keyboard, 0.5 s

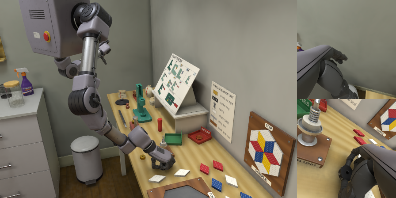R 36 780 966, 0 100 0, 100 0 -2, 18, tips 15 23 108, 23 68 109, 5 44 72, -11 40 64, -27 38 58. L -385 479 1853, 20 92 33, 78 5 -62, 96, tips 15 12 123, 26 -105 124, 5 -106 125, -16 -106 122, -40 -102 103. Camera 779, -2 40 92, 100 4 0

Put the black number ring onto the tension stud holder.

R> d2 r67 w25 q6 x16 thumb -1 2 0 index -1 -2 1 middle 0 0 -5 ring 0 0 -4 little 0 0 -3
